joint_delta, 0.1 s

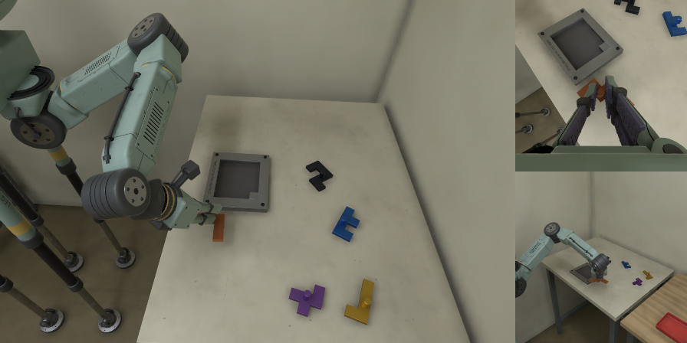R joints -8 121 92 108 -96 -110 39, 631 -242 88, 43 44 -79, 72 -70 0, 13. Torso joints 591. Camera 705 -646 643, 5 68 -73, 100 -5 2

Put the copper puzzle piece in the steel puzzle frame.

R400481437592580551649487
